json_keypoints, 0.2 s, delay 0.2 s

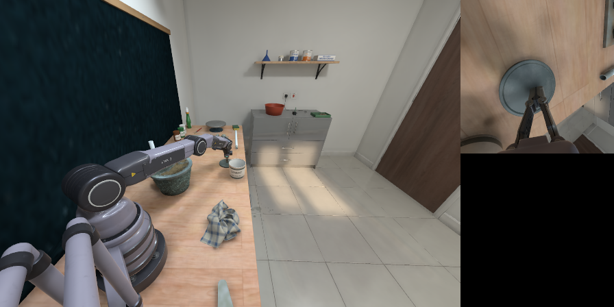R 657 254 27, 32 31 -89, 63 63 45, 0. Camera 42 -434 593, 60 64 -48, 73 -68 0
{"arm": {"points": [618.8, 216.1, 133.9, 650.9, 247.4, 22.2, 663.5, 260.1, 31.1]}}

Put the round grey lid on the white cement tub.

{"arm": {"points": [583.4, 207.5, 130.0, 614.7, 238.8, 18.0, 627.5, 251.6, 27.0]}}
